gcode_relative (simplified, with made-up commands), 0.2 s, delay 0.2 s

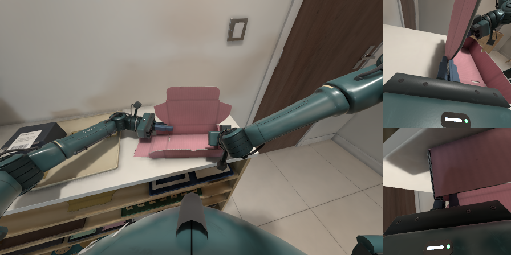R 483 -111 39, 74 1 -67, 0 100 1, 9. L 525 92 45, 0 -99 -15, -100 0 2, 3. Base. Head 0 43. Camera 111 0 432, 73 0 -68, 0 -100 0

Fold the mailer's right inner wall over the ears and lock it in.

T1 G91 G1 X0.0 Y4.1 Z-11.0 A0.0 B0.0 C0.0 S6.9
T2 G91 G1 X0.0 Y0.0 Z0.0 A0.0 B0.0 C0.0 S0.0
